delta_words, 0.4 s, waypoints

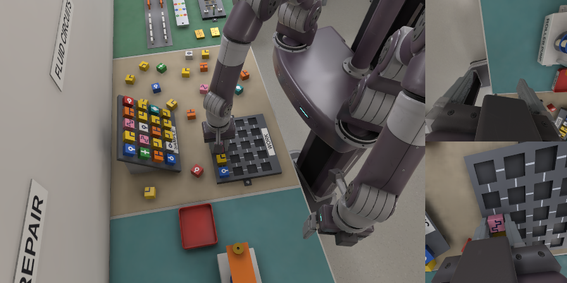R 2 840 519, 0 100 0, 99 0 17, 35. L 255 702 194, 0 100 1, -100 0 9, 94. Base. Camera 868, -2 84 54, 100 2 0

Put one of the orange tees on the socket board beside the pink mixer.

R up 25 away 3 tipaway 0 L right 0 B500500500
